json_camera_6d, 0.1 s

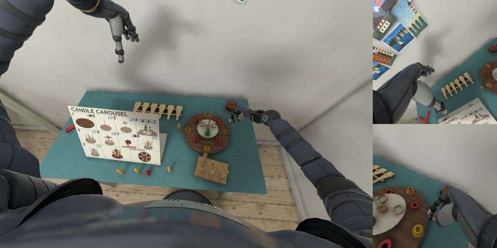R 265 -29 791, -42 46 78, -1 -86 51, 4, tips 16 32 125, 16 59 126, 7 44 69, -9 41 61, -21 40 56. L -180 -238 429, 0 53 85, -15 84 -52, 96, tips 15 12 123, 21 -106 124, 4 -106 125, -13 -107 122, -28 -104 102. Base. Camera 753, 0 -53 -85
{"right": {"position": [0.265, -0.029, 0.791], "rotation": [-0.908, -0.208, -0.365, -0.006, -0.862, 0.506], "gripper": 0.004, "thumb": [0.016, 0.032, 0.125], "index": [0.016, 0.059, 0.126], "middle": [0.007, 0.044, 0.069], "ring": [-0.009, 0.041, 0.061], "little": [-0.021, 0.040, 0.056]}, "left": {"position": [-0.180, -0.238, 0.429], "rotation": [0.988, 0.130, -0.082, -0.154, 0.838, -0.524], "gripper": 0.096, "thumb": [0.015, 0.012, 0.123], "index": [0.021, -0.106, 0.124], "middle": [0.004, -0.106, 0.125], "ring": [-0.013, -0.107, 0.122], "little": [-0.028, -0.104, 0.102]}, "base": [0.000, 0.000, 0.000]}

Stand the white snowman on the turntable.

{"right": {"position": [0.224, -0.028, 0.774], "rotation": [-0.895, -0.090, -0.437, -0.154, -0.857, 0.492], "gripper": 0.000, "thumb": [0.016, 0.038, 0.124], "index": [0.017, 0.054, 0.125], "middle": [0.007, 0.044, 0.069], "ring": [-0.010, 0.041, 0.061], "little": [-0.021, 0.040, 0.056]}, "left": {"position": [-0.180, -0.238, 0.429], "rotation": [0.988, 0.130, -0.082, -0.154, 0.838, -0.524], "gripper": 0.096, "thumb": [0.015, 0.012, 0.123], "index": [0.021, -0.106, 0.124], "middle": [0.004, -0.106, 0.125], "ring": [-0.013, -0.107, 0.122], "little": [-0.028, -0.104, 0.102]}, "base": [0.000, 0.000, 0.000]}
